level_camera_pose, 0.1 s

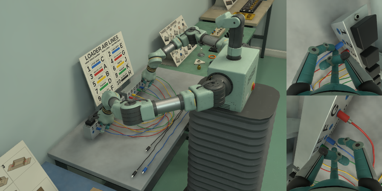R -50 1106 1831, -32 93 17, 81 36 -45, 29, tips 0 29 102, 17 10 147, -17 10 147. L -283 1108 1408, -31 93 17, -82 -36 45, 15, tips 0 -28 102, 9 -1 143, -9 -1 142. Base. Camera 1160, -3 54 84, 100 5 0
R487776708468593517581536455029t500500500i500500500m500500500 L429777602469593517418464545015t500500500i500500500m500500500 B500500500

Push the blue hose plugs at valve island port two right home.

R487777708468593517581536455029 L429777602468593518418464545016i481503488m519503488
